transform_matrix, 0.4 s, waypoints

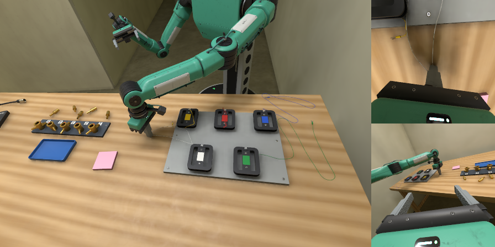R 574 -232 184, 40 90 -15, 90 -42 -15, 110. L 828 221 14, 0 0 -100, 93 38 0, 0. Camera 1005 723 586, -40 -55 -74, -71 70 -13
right matrix: 0.198 0.896 0.397 0.574 0.080 -0.418 0.905 -0.232 0.977 -0.148 -0.154 0.184; gripper: 0.110
left matrix: -0.375 0.927 -0.001 0.828 0.927 0.375 -0.001 0.221 -0.001 -0.001 -1.000 0.014; gripper: 0.000

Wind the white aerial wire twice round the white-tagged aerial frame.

right matrix: 0.198 0.896 0.396 0.574 0.080 -0.418 0.905 -0.232 0.977 -0.148 -0.155 0.184
left matrix: -0.375 0.927 0.015 0.831 0.927 0.375 0.003 0.212 -0.003 0.015 -1.000 0.029
